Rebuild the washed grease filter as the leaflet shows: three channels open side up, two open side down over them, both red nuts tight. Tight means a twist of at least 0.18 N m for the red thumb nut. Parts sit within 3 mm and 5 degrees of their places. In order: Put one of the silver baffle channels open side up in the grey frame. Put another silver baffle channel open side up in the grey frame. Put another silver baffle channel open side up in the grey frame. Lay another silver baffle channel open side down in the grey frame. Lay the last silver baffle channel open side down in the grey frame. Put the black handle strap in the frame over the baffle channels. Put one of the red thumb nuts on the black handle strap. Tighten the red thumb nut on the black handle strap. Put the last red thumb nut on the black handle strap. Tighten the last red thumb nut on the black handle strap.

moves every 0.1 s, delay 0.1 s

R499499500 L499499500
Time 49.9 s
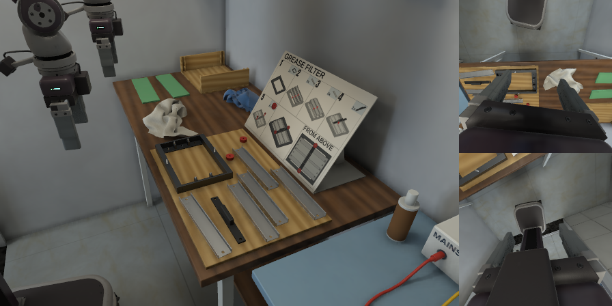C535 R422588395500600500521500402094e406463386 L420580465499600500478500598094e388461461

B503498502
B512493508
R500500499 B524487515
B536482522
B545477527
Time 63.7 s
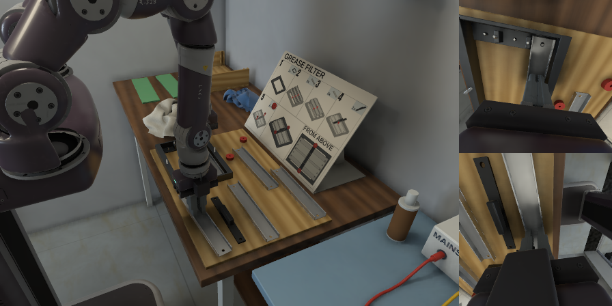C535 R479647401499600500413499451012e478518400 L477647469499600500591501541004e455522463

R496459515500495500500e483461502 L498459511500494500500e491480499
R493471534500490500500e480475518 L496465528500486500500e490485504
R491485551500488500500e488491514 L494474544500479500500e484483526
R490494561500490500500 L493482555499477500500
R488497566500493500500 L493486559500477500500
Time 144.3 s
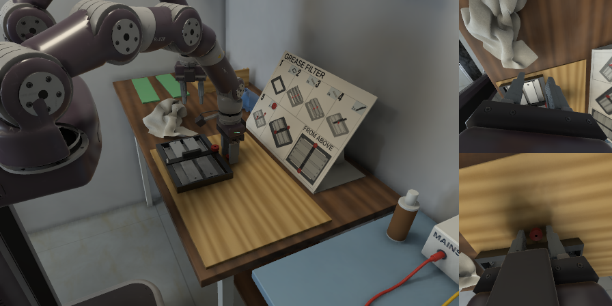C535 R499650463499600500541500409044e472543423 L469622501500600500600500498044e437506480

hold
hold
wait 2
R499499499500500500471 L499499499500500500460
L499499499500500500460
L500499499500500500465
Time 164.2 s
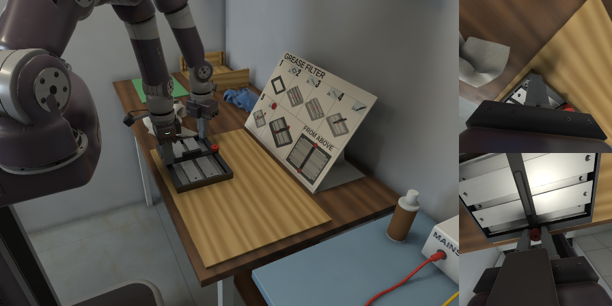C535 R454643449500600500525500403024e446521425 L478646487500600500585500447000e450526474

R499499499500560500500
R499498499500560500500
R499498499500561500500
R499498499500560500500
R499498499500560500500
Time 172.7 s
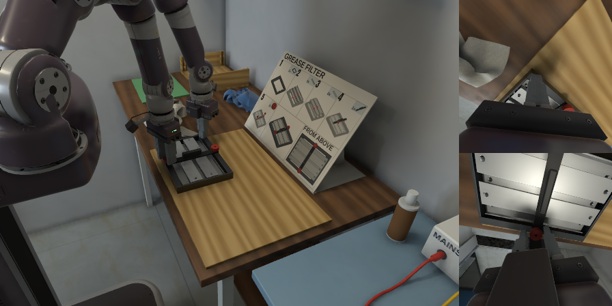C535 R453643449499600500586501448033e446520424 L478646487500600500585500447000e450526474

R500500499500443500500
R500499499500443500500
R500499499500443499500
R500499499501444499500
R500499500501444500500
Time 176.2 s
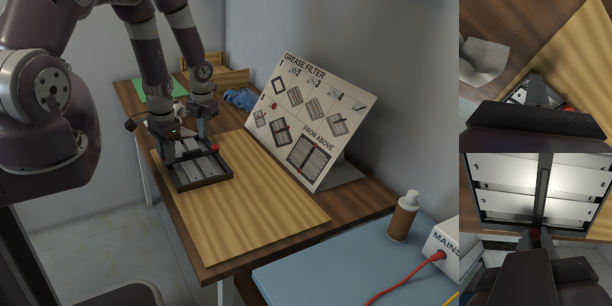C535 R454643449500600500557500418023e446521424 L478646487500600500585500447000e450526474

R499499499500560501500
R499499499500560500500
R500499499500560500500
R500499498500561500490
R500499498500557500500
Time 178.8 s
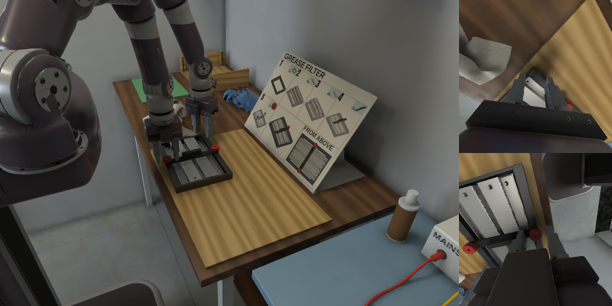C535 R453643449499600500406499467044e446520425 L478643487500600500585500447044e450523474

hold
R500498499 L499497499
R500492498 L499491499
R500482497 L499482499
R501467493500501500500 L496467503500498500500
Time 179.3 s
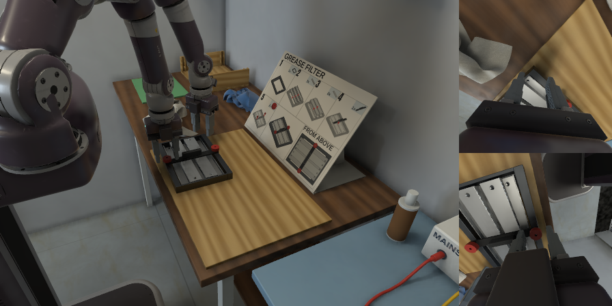C535 R454641449499600500406499467044e446519424 L478641488500600500585500447044e449522474

R503455487500502500500 L492455508500496500500
R505452478500504500500 L486452516500494500500
R506456471500505500500 L482456522500492501500
R505468475499505500500 L485467519500493501500
R503480484 L491480512500496501500
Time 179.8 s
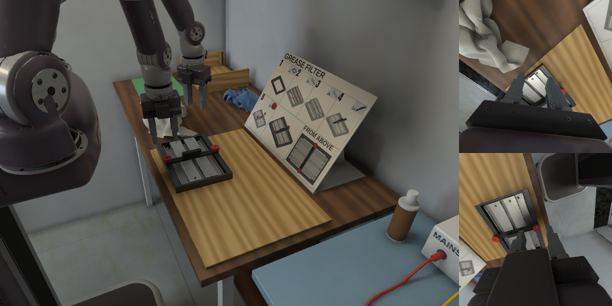C535 R456619440499600501404500472044e446500412 L472619495501600500589499455044e439505475

R502491492499501500500 L495491505500498501500
hold
R500499498
L499499499
hold
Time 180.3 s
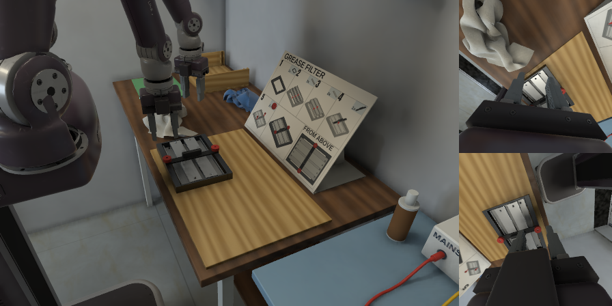C535 R457615437499600500403499474044e446495408 L470616497500600500591500458044e436501476

hold
hold
hold
hold
hold
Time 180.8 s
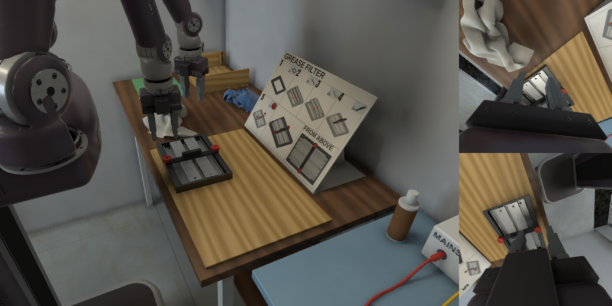C535 R457615437499600500403499474044e446495408 L470616498500600500591500458044e436501476

hold
hold
hold
hold
hold
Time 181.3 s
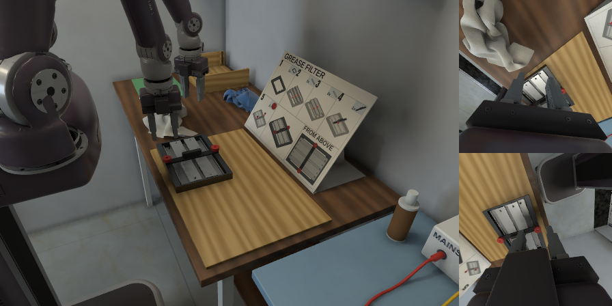C535 R457615437499600500403499474044e446495408 L470616497500600500591500458044e436501476

done
